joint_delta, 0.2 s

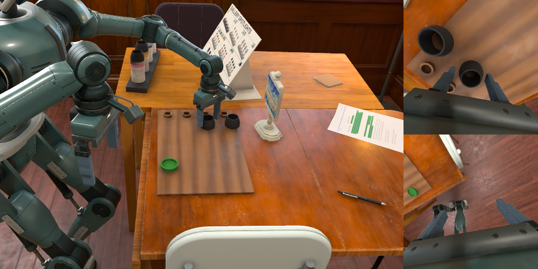R joints 109 67 -82 106 -75 111 -137, 400 -330 319, 1 0 -100, 0 -100 0, 110. L joints 69 48 -78 84 76 -84 -1, 515 288 42, 1 -1 -100, -59 -81 0, 67. Torso joints 338. Base. Camera 693 -911 838, -13 80 -58, 98 20 5

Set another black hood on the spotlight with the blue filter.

L492499499498495508500500 B500500500
